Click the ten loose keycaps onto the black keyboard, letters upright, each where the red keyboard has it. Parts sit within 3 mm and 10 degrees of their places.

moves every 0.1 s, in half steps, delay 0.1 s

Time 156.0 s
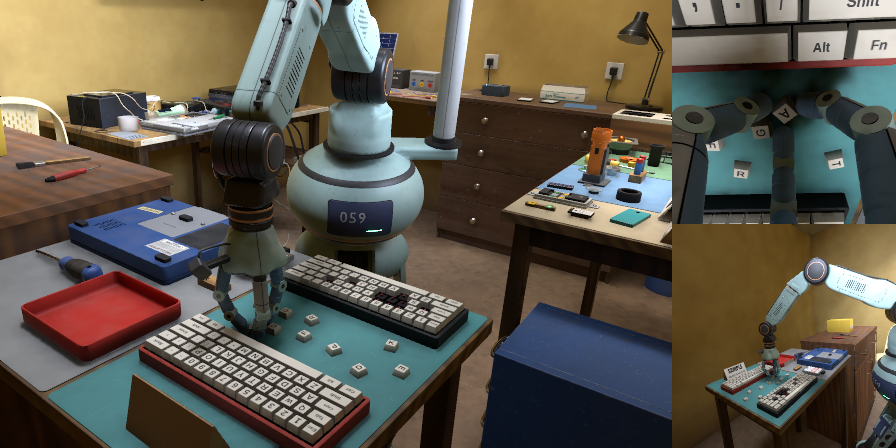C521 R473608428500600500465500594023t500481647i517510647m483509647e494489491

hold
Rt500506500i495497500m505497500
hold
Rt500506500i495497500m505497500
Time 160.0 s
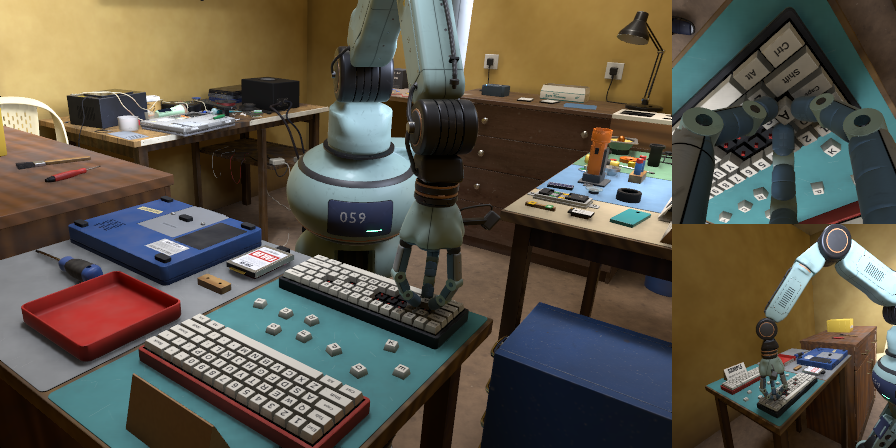C521 R536600437500600500471500404014t500486647i513507647m486507647e526476497

Rt500497500i503502500m497502500
hold
Rt500498500
Rt500498500m500501500
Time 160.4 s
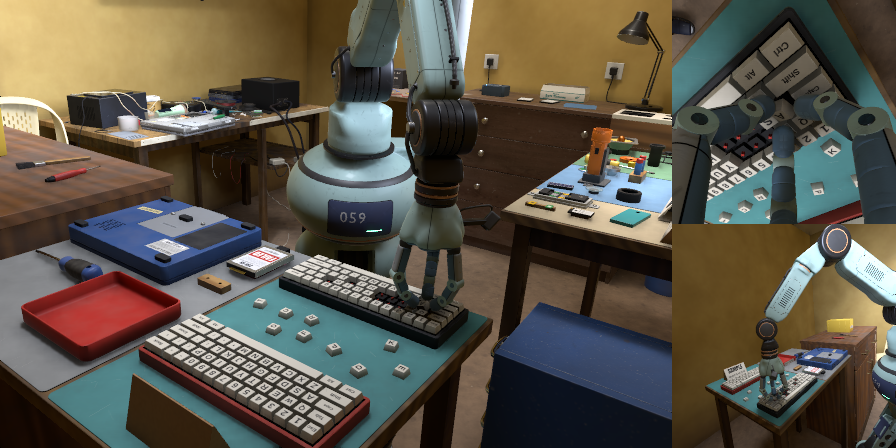C521 R536600437500600500471500404020t500483647i515509647m483509647e526476497

Rm501500500
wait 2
R500498500
R500496498t500505500i496497500m504497500
hold
Rt500505500i495497500m505497500
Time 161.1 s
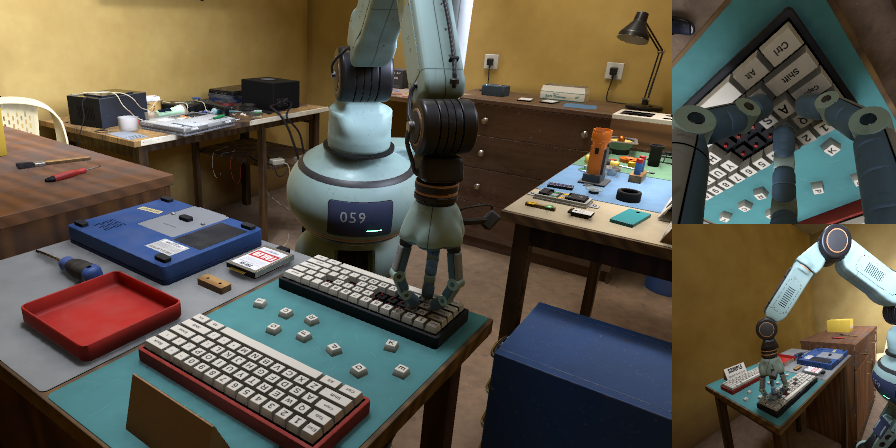C521 R536600437500600500471500404016t500484647i514508647m486508647e526476497

Rt500505500i495497500m505497500
Rt500505500i495497500m505498500
Rt500505500i495497500m505497500
Rt500505500i495497500m505497500
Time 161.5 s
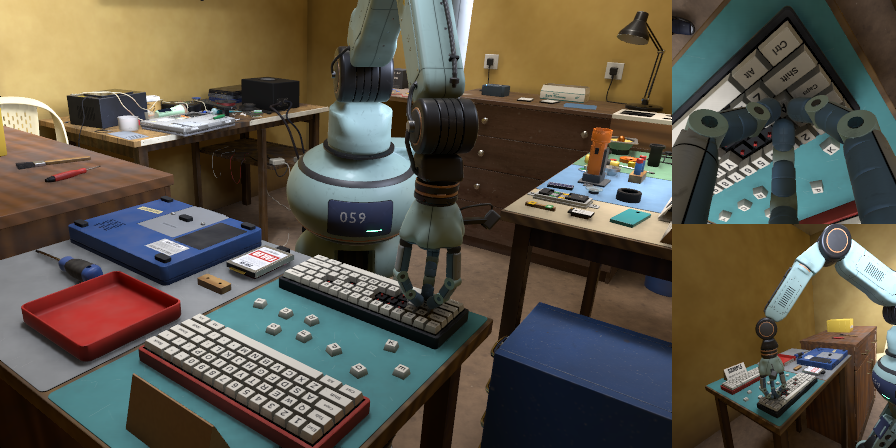C521 R536600437500600500471500404004t500491647i509505647m491505647e526476497

Rt500502499i497499498m503499498
Rt500505498i494496497m506497497
R500504500i493496496m506496496
R500510500t500505498m506496497
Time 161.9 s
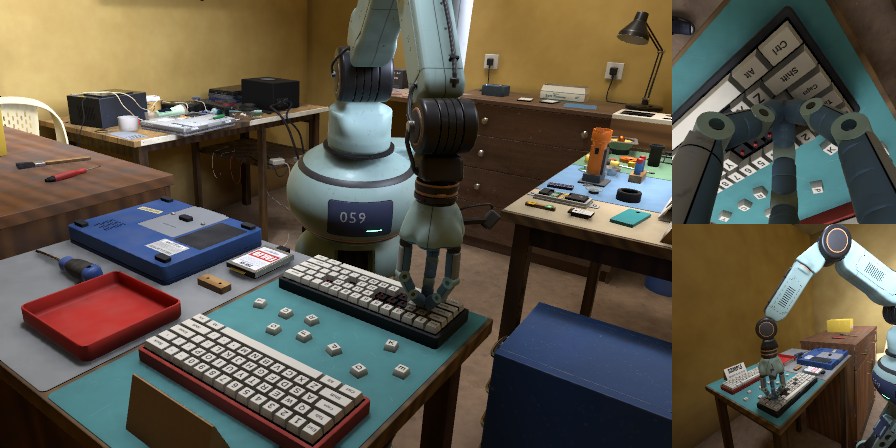C521 R536600437500600500471500404000t500493647i506504647m493504647e526476497

R500512500
R500516500t500505498m507496497
R500520500
R498520500
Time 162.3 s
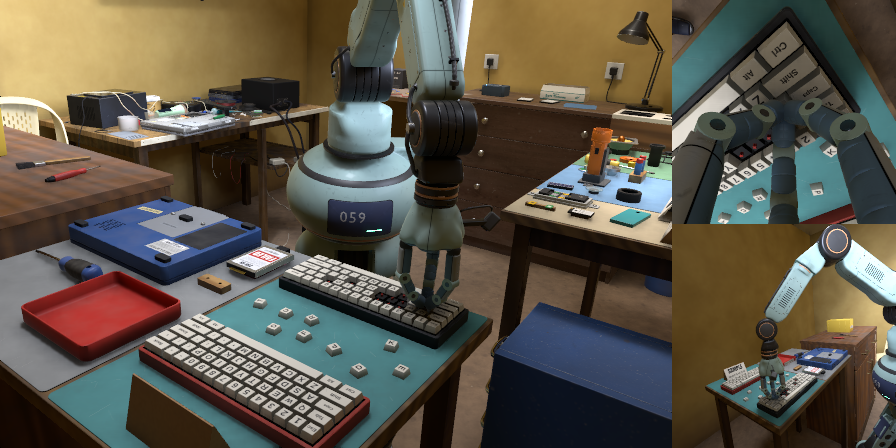C521 R536601437500600499471499404000t500493647i506503647m494503647e526476497

R498522500
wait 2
R500504500t500504498i495497497m505498497
R498488498t500497499i501501499m499501499
R493480483500494500500t500490500i508505500m492505500
R485480464500486500500t500488500i510506500m490506500
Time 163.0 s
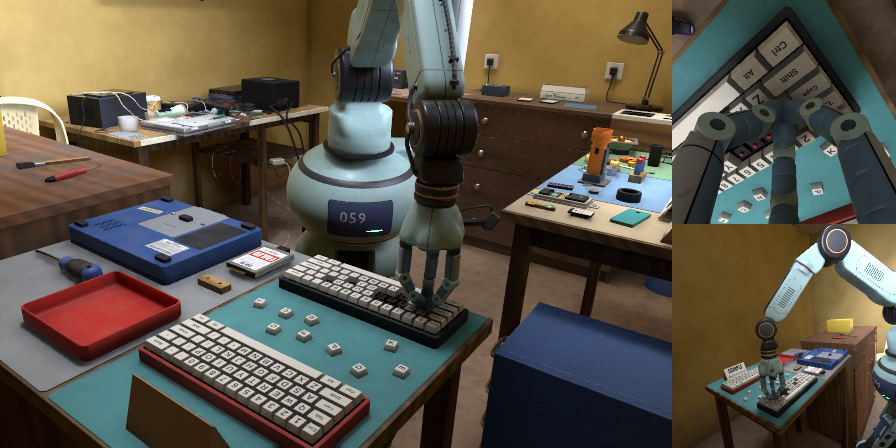C521 R535599436500600500471500404001t500491646i507504647m493504647e525476497

R473488432500476500500t500491500
R464492405500466500500
R460502396500462500500
R464512403500464500500
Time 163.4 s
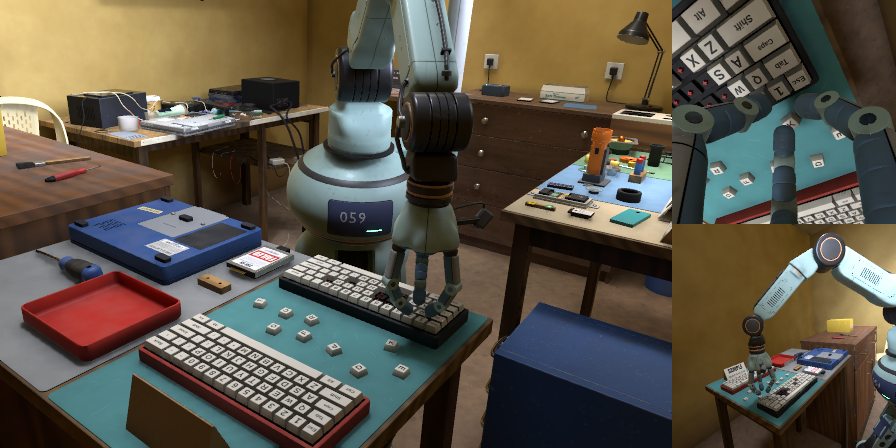C521 R529596420500600500492500400022t500481646i516509647m484510647e522487489

R472514426498474500500
R481510451498484500500
R492504477498492500500
hold
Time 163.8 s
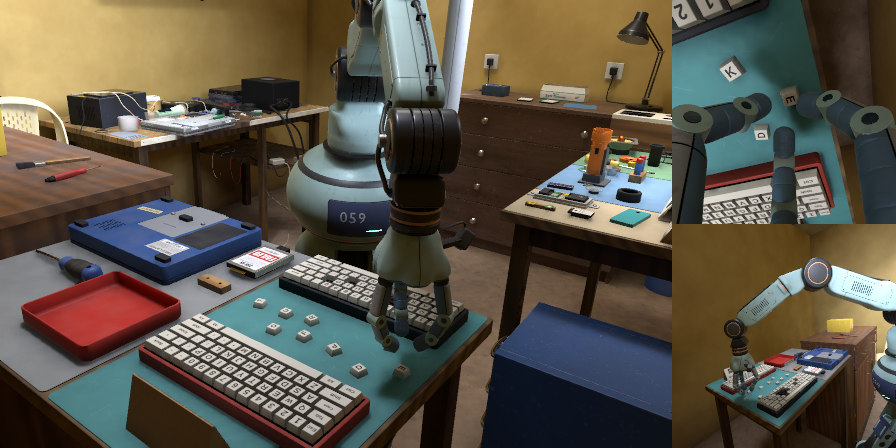C521 R523599405500600501509501400023t500481646i517510647m483510647e520499483

hold
R500500500
R500502500
R500514500500498500500
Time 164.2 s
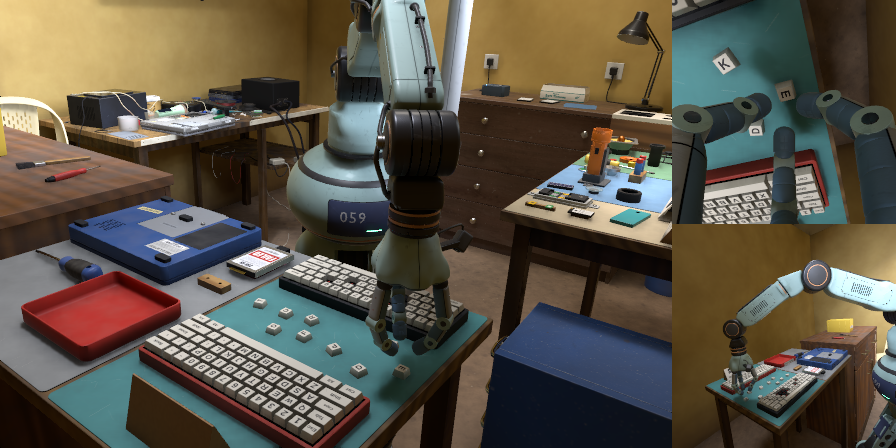C521 R523599405500600500510500400023t500481646i517510647m483510647e520498483

R500524500
R500532500500498500500
R500534500
R500528500
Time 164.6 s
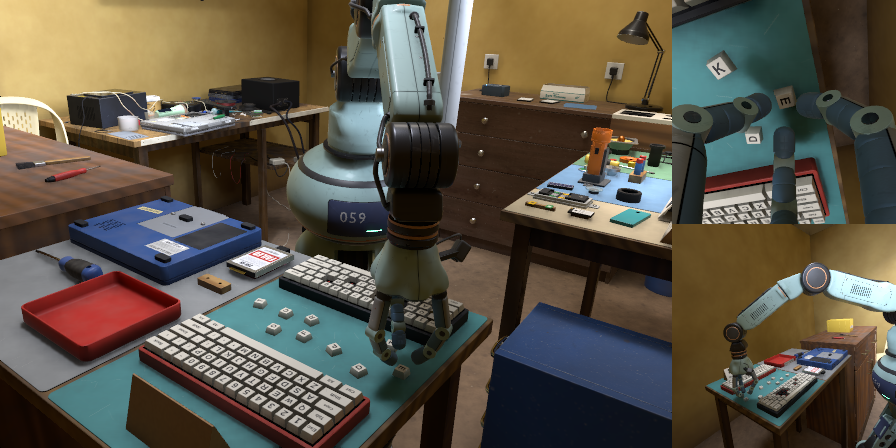C521 R523604405500600500511500401023t500481646i517510647m483510647e520502482

R500518500
R500510500
R500504500
hold
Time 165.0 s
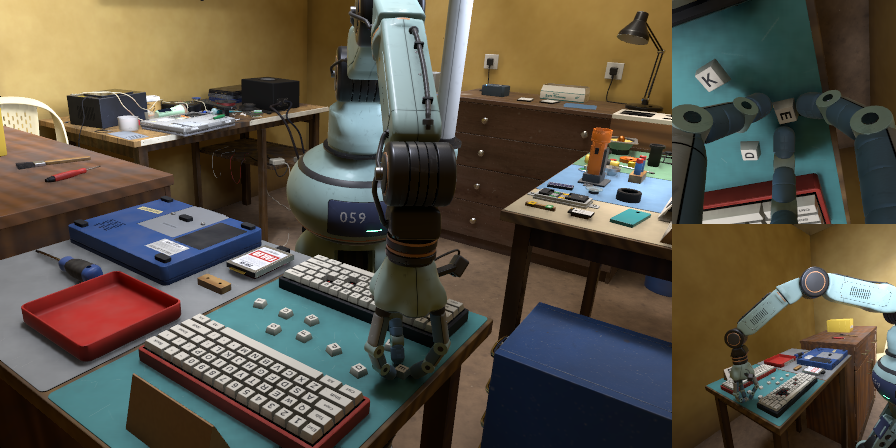C521 R523608405500600500511500401023t500481646i517510647m483510647e520503481

Rt500504500i495497500m505497500
hold
Rt500504501i495497500m505497500
Rt500505500i495497499m505497499
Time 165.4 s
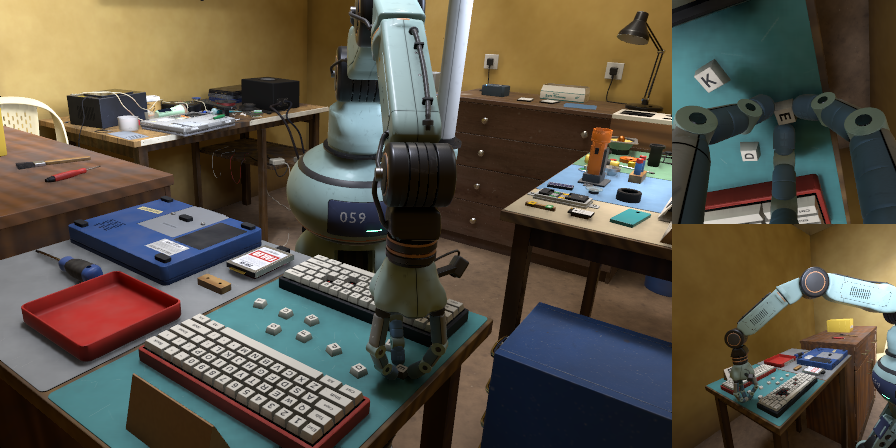C521 R523608405500600500511500401015t500484647i513508647m487508647e520503481

Rt500502499i496498498m503498498
Rt500503497i494497496m506497496
hold
Rt500504498i495497497m505497497
Ri496497498m504497498
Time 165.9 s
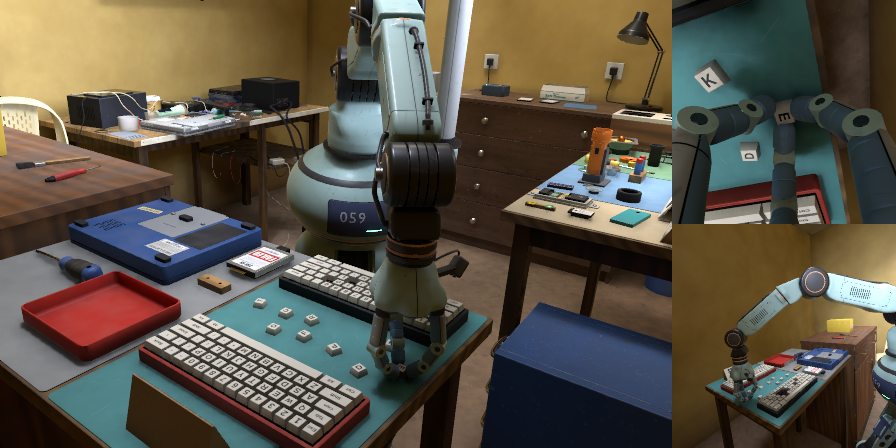C521 R523608405500600500511500401013t500484646i512507646m488507646e520503481

hold
hold
R500490500
R500478502
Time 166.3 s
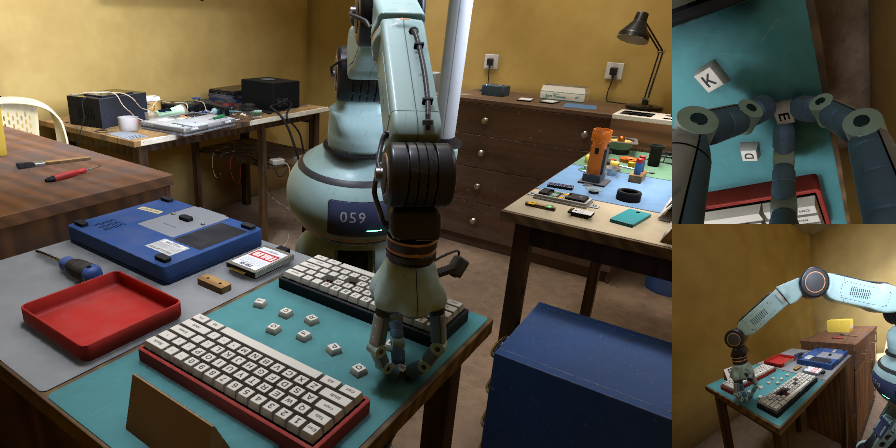C521 R523608405500600500511500401013t500484646i512507646m488507646e520503481

R501466508500508500500
R501460516500520500500
R502460532500546500500
R505468550500570500500
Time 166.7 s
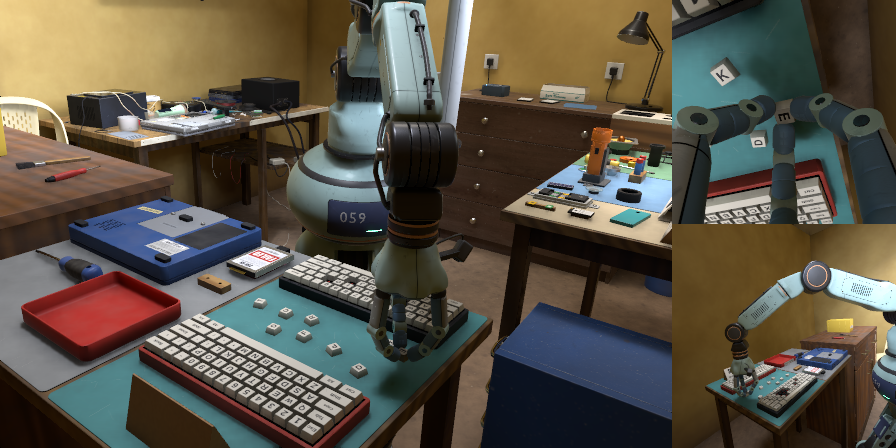C521 R524600408500600499499499400013t500484646i512507646m488507646e520494485

R505480562500582500500
R507492568502590500500
R507500570502596500500
R507502568500594500500
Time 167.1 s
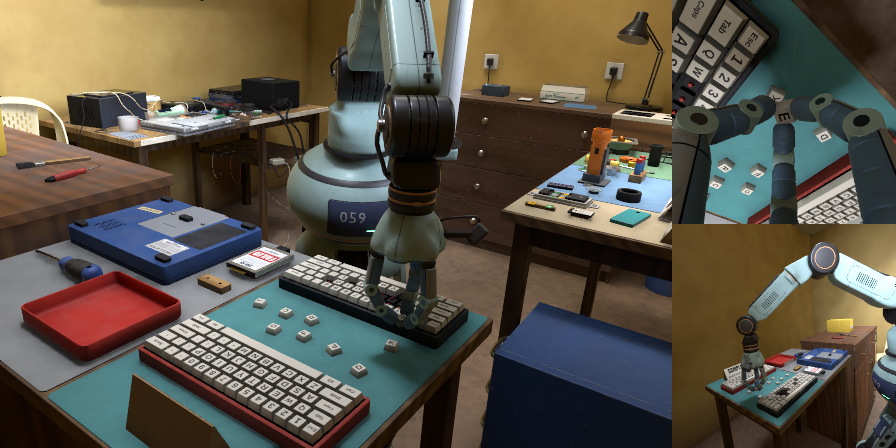C521 R525597421500600500440500420013t500484646i512507646m488507646e520482492

R506504566500590500500
R505506562502584500500
R503506546502562500500
R501506528500540500500
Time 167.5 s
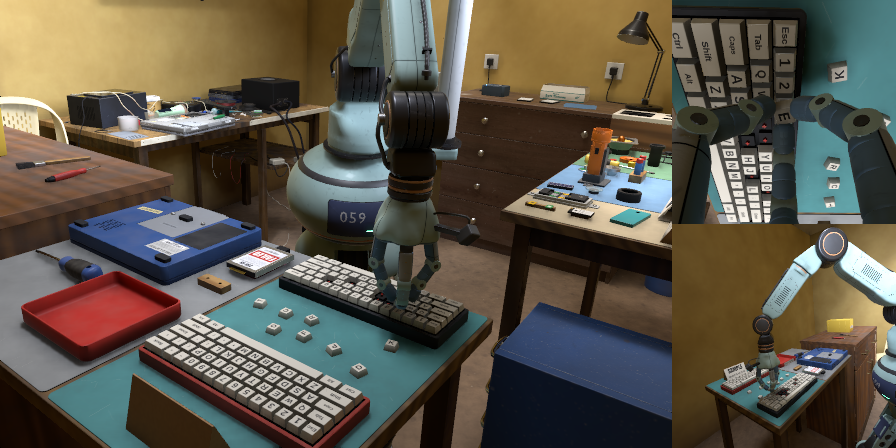C521 R526598435500600500404500472013t500484646i512507646m488507646e521474498

R500504512500520500500
hold
R500500500
hold
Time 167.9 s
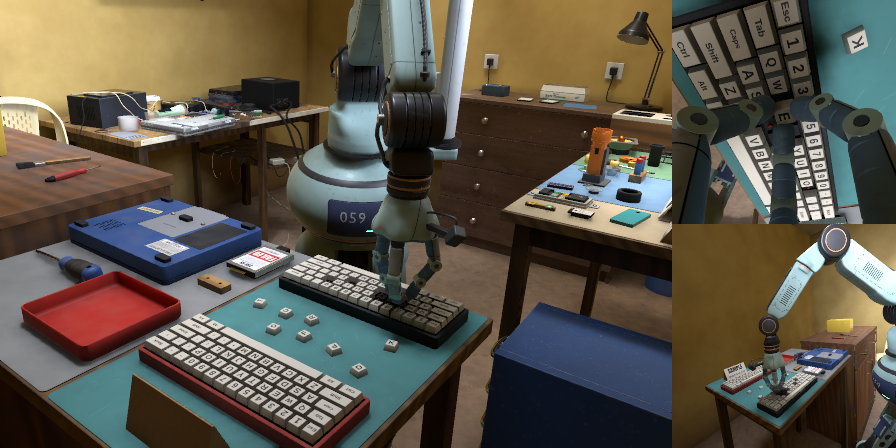C521 R526598438500600499401500485013t500484646i512507646m488507646e521474498

hold
R500504500500498500500i497496498
R502510500
R502510500500498500500
R500508500t500503499i497498499m503498499
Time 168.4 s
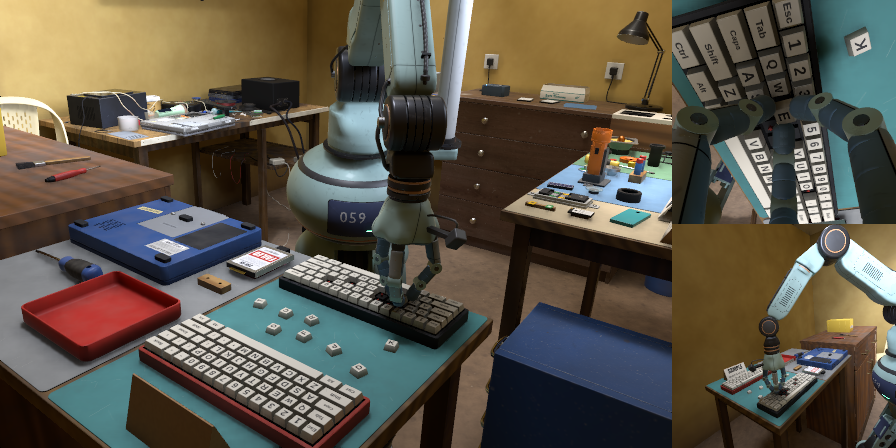C521 R527600438500600499401500484013t500484646i513506646m488507646e521475498

Rt500501500i499500500m501499500
Rt500499500i501501500m499500500
R500502500t500497500i502501500m498501500
hold
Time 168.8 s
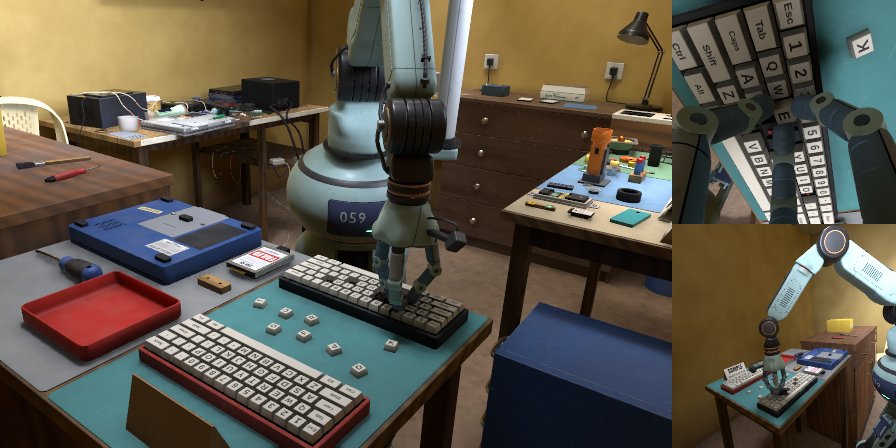C521 R526601438500600499401500484016t500482647i514507647m487507647e521475497

R500500500
Rt500501500
Ri502501500m498501500
Rt500501500
Ri501501500
hold
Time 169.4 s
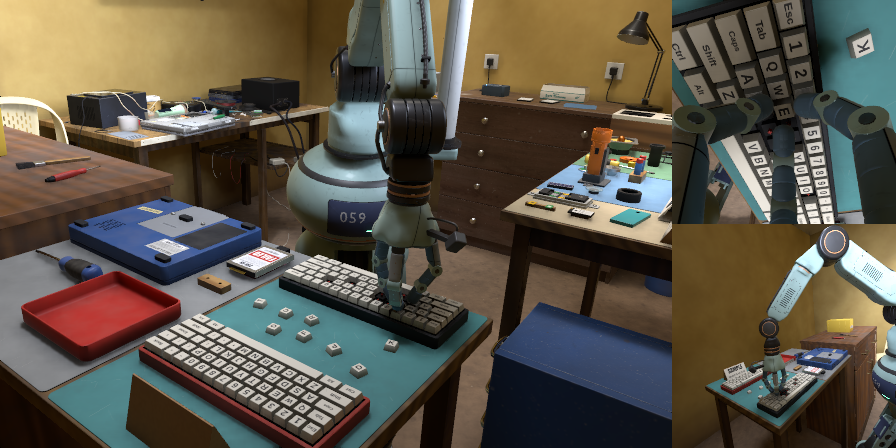C521 R526601438500600499401500484020t500482647i516508647m484509647e521475497

Ri500501500
R498498500
R498496502t500505500i495498500m505498500
hold
Rt500505500i495497500m505497500
R500500500t500505500i495497500m505497500
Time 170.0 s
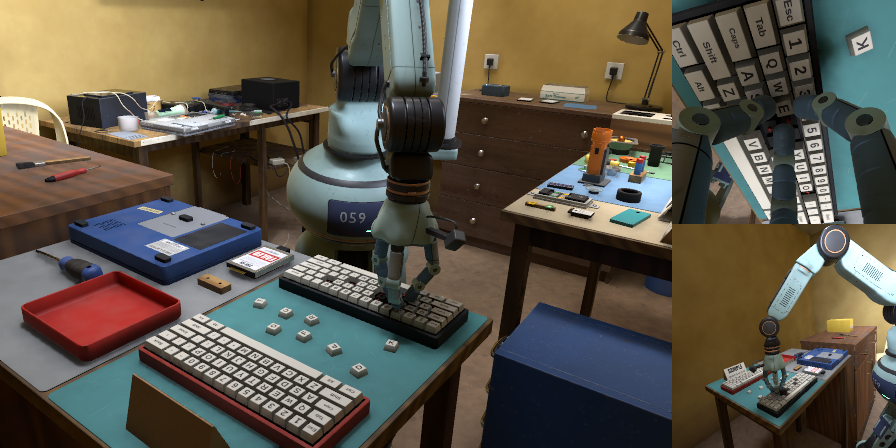C521 R526600438500600499401500484012t500486647i512507647m488507647e521474498

Rt500505500i495497500m505497500
Rt500505500i495497500m505497500
Rt500505500i495497500m505497500
Rt500502499i497498498m503498498
